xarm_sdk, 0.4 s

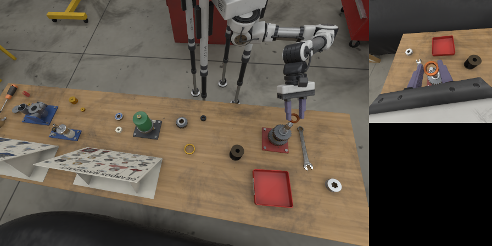R 754 -38 1048, 75 -17 -64, -22 -97 -1, 36. Base. Camera 943 -468 1715, -43 5 -90, 32 94 -10
arm.set_servo_cartesian([753.8, -37.6, 1047.9, -179.3, -50.0, -13.4])
arm.set_gripper_position(278)
base.move(0.0, 0.0, 0.0)

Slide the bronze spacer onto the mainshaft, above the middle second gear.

arm.set_servo_cartesian([758.7, -37.3, 1024.0, -179.5, -49.8, -13.3])
arm.set_gripper_position(3)
